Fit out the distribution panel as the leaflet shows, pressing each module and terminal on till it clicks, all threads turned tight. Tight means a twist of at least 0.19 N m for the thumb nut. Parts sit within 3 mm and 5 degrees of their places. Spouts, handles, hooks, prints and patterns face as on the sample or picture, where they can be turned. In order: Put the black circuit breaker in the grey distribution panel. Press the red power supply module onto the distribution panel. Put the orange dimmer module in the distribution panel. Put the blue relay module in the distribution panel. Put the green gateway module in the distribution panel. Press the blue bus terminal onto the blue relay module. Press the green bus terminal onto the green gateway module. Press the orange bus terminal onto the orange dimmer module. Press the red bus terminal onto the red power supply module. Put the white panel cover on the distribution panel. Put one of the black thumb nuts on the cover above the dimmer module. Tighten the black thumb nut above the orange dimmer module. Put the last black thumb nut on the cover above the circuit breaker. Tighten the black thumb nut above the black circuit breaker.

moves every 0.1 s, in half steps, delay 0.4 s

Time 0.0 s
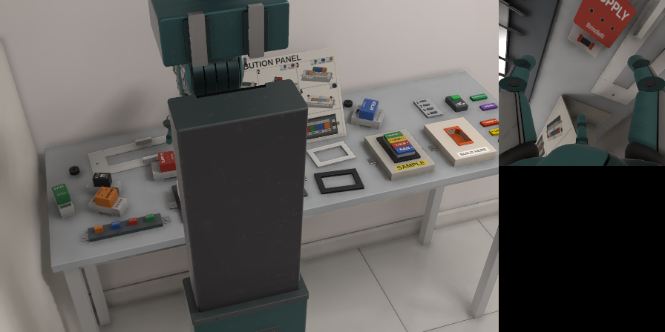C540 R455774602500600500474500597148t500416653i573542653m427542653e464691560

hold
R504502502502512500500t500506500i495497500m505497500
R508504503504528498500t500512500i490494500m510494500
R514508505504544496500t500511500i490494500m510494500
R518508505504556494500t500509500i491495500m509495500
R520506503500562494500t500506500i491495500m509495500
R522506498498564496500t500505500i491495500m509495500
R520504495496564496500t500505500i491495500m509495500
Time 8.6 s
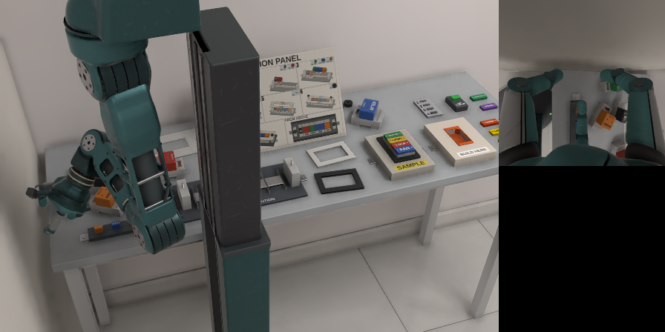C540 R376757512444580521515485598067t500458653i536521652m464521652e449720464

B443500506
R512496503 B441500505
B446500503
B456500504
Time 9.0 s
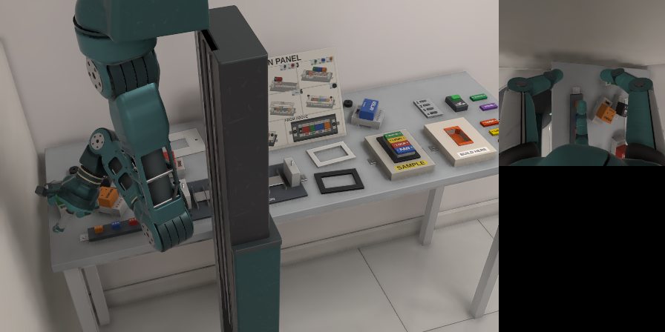C540 R387758516445581521515485598067t500458653i536521652m464521652e460720468

B472500504
B488500504
hold
hold
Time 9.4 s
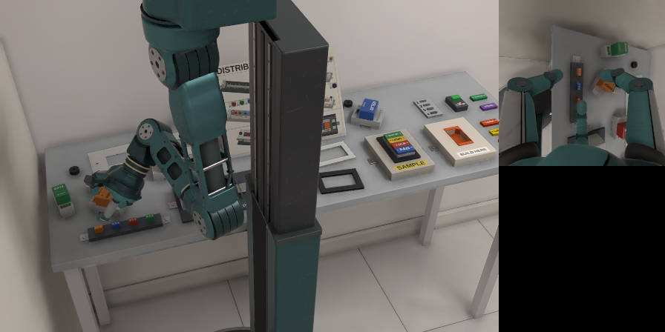C540 R410757522444580521515485598067t500458653i536521652m464521652e481720474

hold
hold
hold
hold
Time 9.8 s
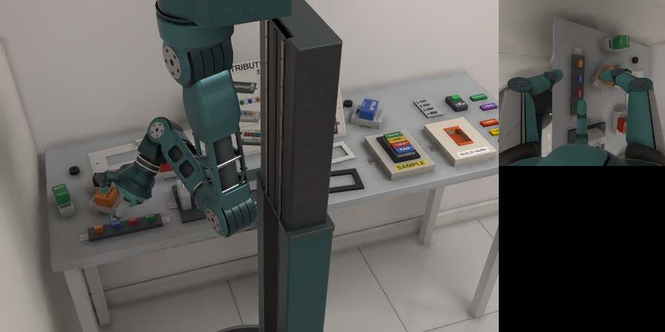C540 R411757522444580520514485598067t500458653i536521652m464521652e485720475

hold
hold
R499502514502506502500
R504504532502514504500
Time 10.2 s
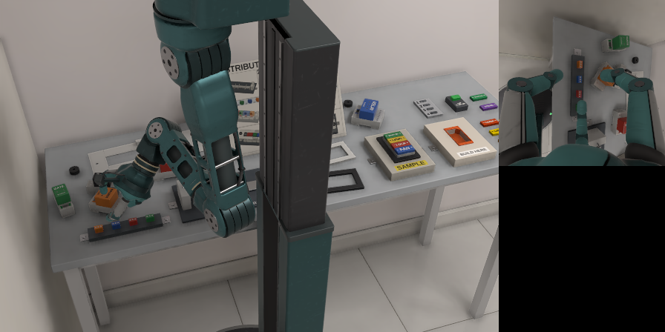C540 R412757522444580521514485598067t500458653i536521652m464521652e484720475

R508506558504526504500
R507508574504534504500
R498510578504538504500
R486510575504538502500
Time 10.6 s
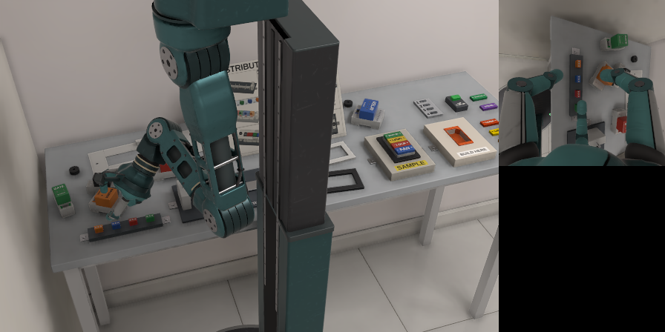C540 R412757525444579524519484597067t500458653i536521652m464521652e484720475

R477512568502536498500
R469512563500534494500
R457514569497542490500
R444516578497550488500
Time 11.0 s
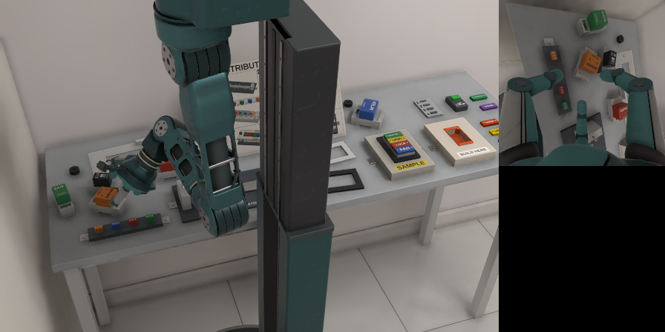C540 R412759541450577539543482589067t500458653i536521652m464521652e481721477

R438516579497554486500
R441514573497554486500
R447512564497552488500
R452510558497548490500
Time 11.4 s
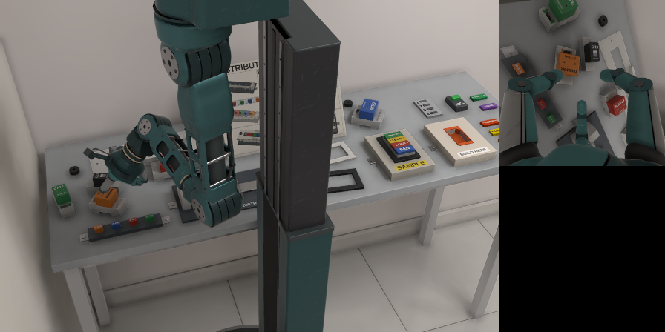C540 R405762556469581550565480573067t500458653i536521652m464521652e475723489

R465508543497538492500
R478504530500526494500
R489502515500512498500
R496500504
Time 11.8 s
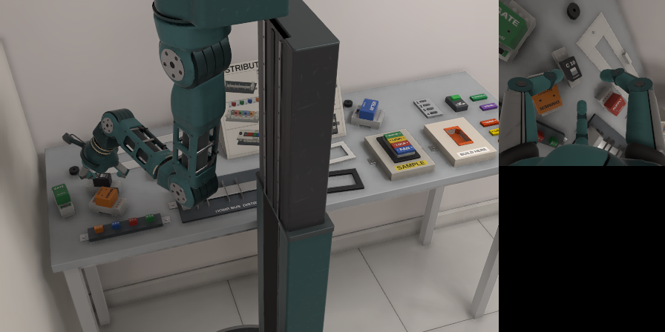C540 R394765570496584555585475545067t500458653i536521652m464521652e461721502

hold
hold
hold
R498512500
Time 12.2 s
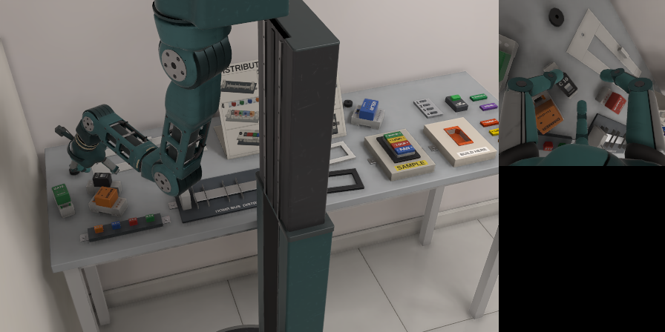C540 R391766574504584554590473535067t500458653i536521652m464521652e455720507

R498524500
R498530500500498500500
R498528500
R500528500
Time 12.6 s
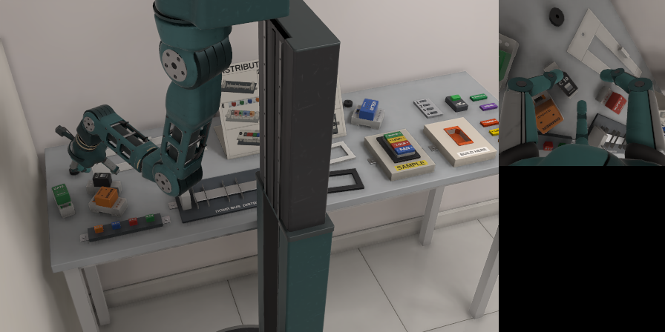C540 R391767574504584554590473535067t500458653i536521652m464521652e455720506

R500526500
R500524500
R500520500
hold
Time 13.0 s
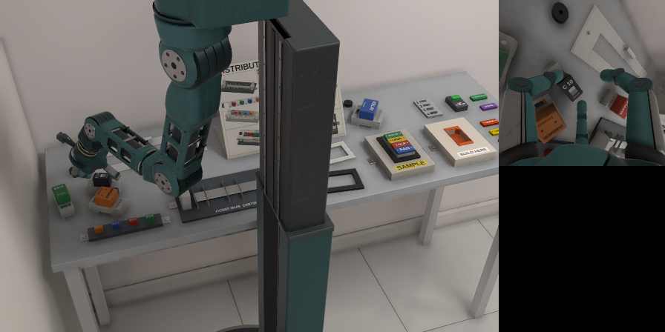C540 R391773574504584554589473536067t500458653i536521652m464521652e455720506

R500504500
hold
hold
Rt500503500i498499500m502499500
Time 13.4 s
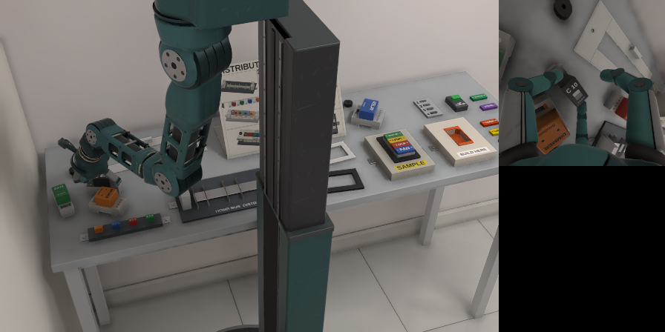C540 R391777574504584554589473536067t500458653i536521652m464521652e455720507

Rt500509500i493496500m507496500
Rt500503500i499499500m501499500
Rt500504499i494497499m506497499
Rt500508498i490494497m510494497
Rt500510498i487493497m513493497
Rt500509498
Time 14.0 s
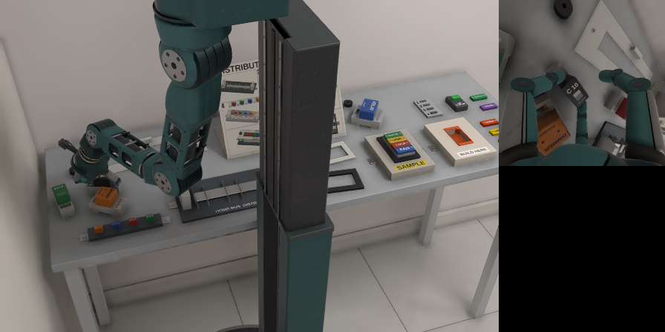C540 R391777574504584554589473536057t500464653i532518652m468518652e455720507

Rt500509498i494496499m511494497
Ri497498499
hold
hold
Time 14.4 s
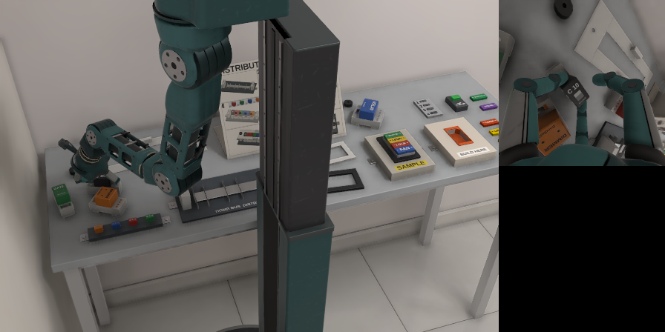C540 R391777574504584554589473536045t500466652i521512650m471517652e455720507

R500484500
R500464500
R500438500
R502420498
R512414497500506500500
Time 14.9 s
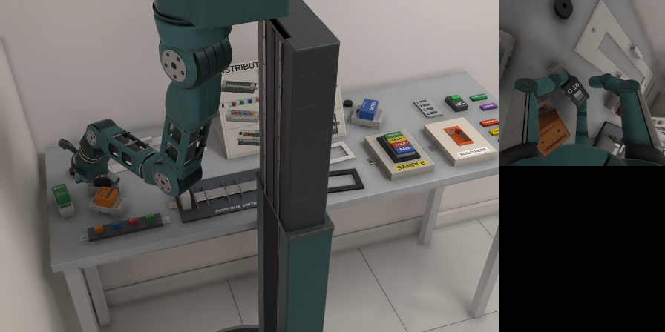C540 R391776574504584554589473536042t500466652i518511649m471517652e455720506

R526424496500512498500
R552454492498524498500
R570484491498534498500
R573500489498536498500
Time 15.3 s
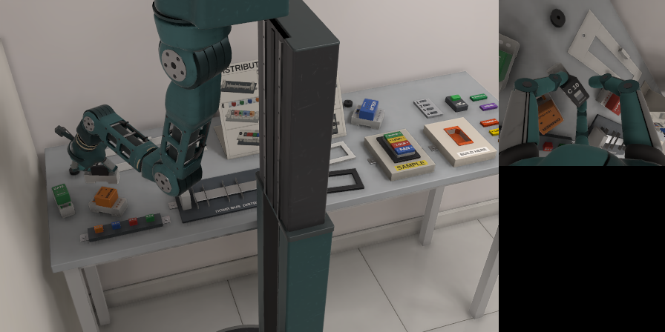C540 R392762574504584554590473535042t500466652i518511649m471517652e455720507

R568500491498534500500
R575500488498536500500
R589500487498544498500
R603498484498550498500
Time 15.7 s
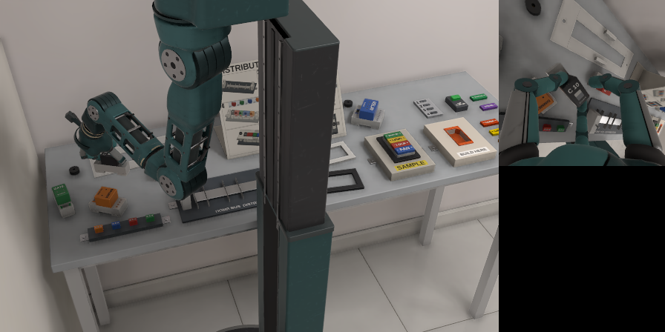C540 R404756572515584551595473517042t500466652i518511649m471517652e459721503

R609498486498554500500
R613498484500554500500
R613498484502556498500
R611498482502556498500
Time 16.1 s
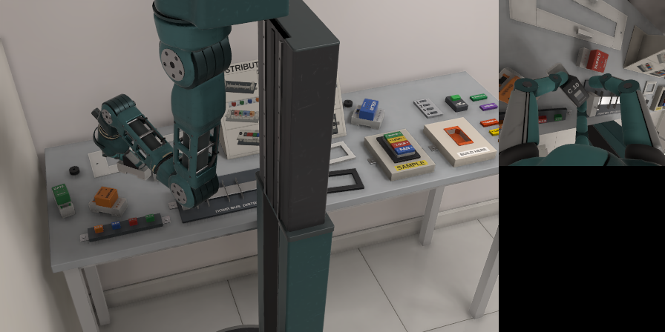C540 R422756569530585543596473489042t500466652i518511649m471517652e466722498

R607498484504554498500
R595496487504548498500
R579498488504540498500
R552506492502526498500
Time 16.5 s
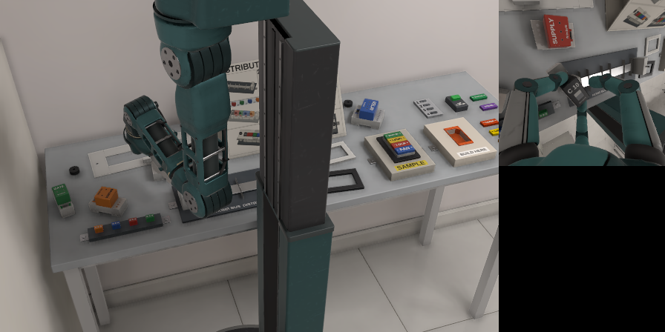C540 R446756565544585529584473453042t500466652i518511649m471517652e473723490

R528516496502514498500
R508514499
R502506498
hold
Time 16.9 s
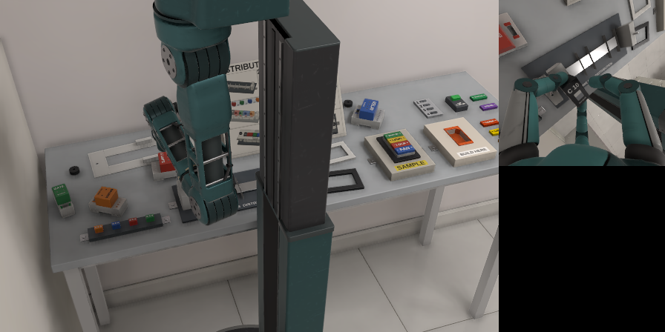C540 R462756562551585517567474431042t500466652i518511649m471517652e476723485

hold
R494502500502500498500
R492506499502502496500
R492516499
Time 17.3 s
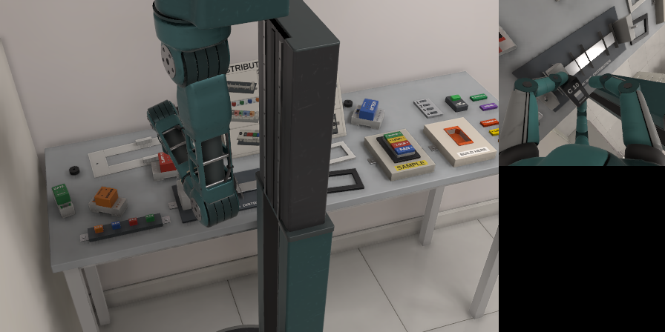C540 R464758562552584516565473429042t500466652i518511649m471517652e477722484

R496526498
R500536498
R502542498
R502538500
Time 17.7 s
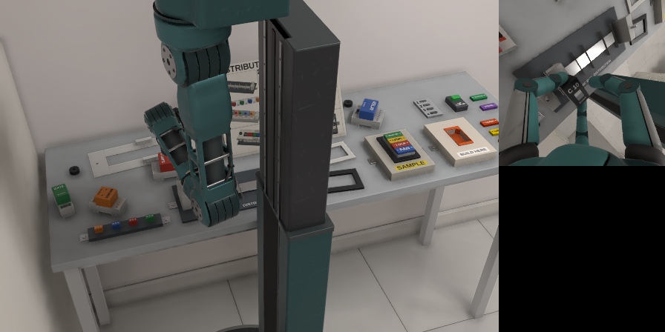C540 R463760562553583516564473428042t500466652i518511649m471517652e477723485

R500532500
R498524500
R498518498
R500516500
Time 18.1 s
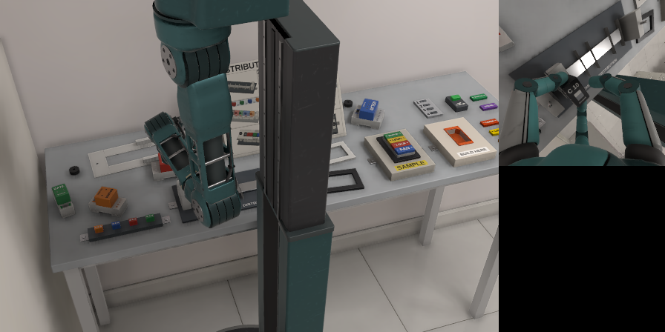C540 R463768561554583516564473428042t500466652i518511649m471517652e477722484

R502518500
R502518500
R500518500
R500522498
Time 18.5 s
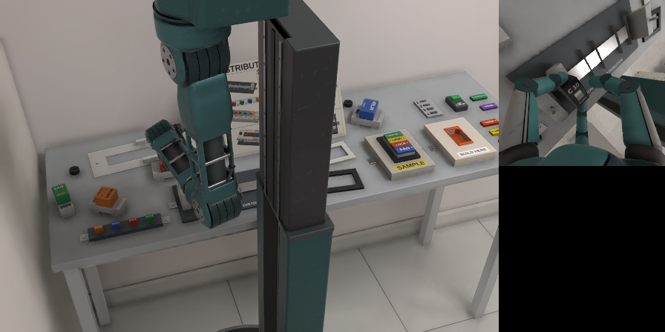C540 R462772562553583516564473428042t500466652i518511649m471517652e478722483

R500524500
R502526500
R502528500
R502528498
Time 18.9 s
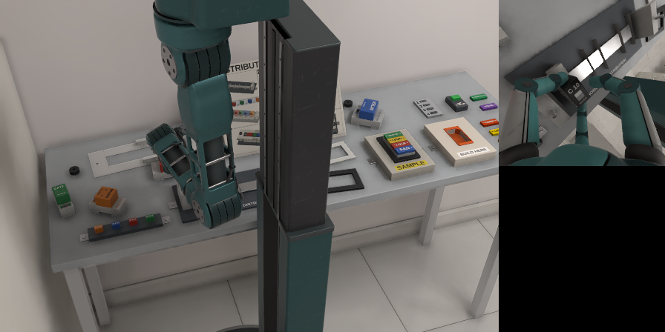C540 R462775561553583517564473428042t500466652i518511649m472516651e478722483

hold
hold
R502518500
R502508498
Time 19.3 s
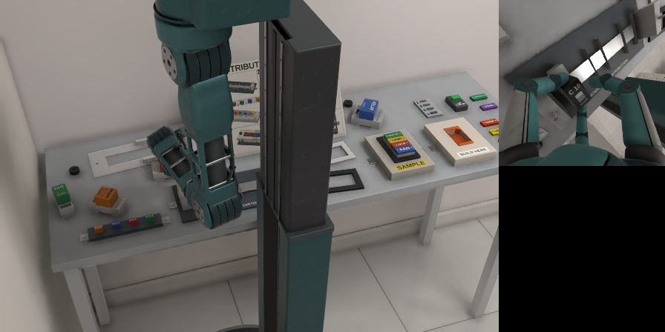C540 R462776562553583518565474428041t500467651i518511649m472516650e477722484

R502500498
R502494500t500506499m508495499
R502494500t500503499m503498499
Rt500500499m500500499
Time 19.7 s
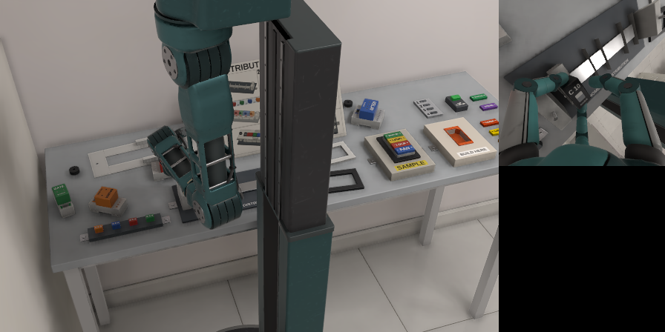C540 R462776562553583517565474428042t500467652i518511649m471517651e478722483

Rt500499499i501501500m499500499
Rt500499499i502501500m499501499
Rt500499499i503502500m498501499
Rt500499500
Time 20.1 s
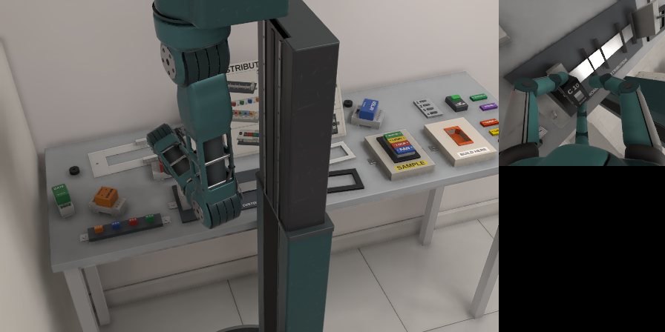C540 R462775562553583516564473428044t500465652i518511649m470517652e478722483

hold
R500498498i504502501m500500501
R500486498i509505502
R498472500500498500500t500497501i511507503m498501502
R493458509498488500500t500496501i511506503m496502501
